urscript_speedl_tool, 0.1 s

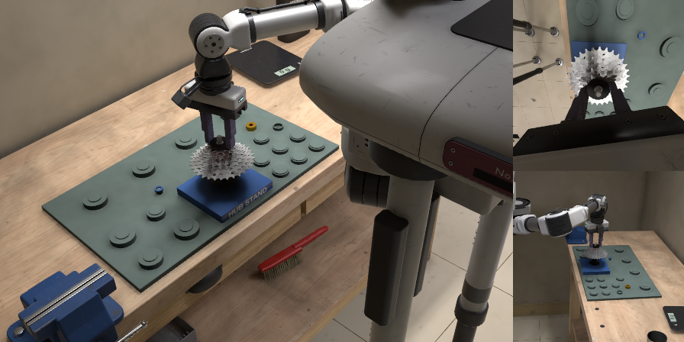R -112 691 989, -1 100 0, -88 -1 48, 39. Base. Camera 840, -3 62 79, 100 6 0

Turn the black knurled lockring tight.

speedl(in_tool([-0.003, -0.003, 0.001, 0.02, 0.06, 2.01]), a=5)
rq_move(207)
set_base([0.000, 0.000, 0.00])
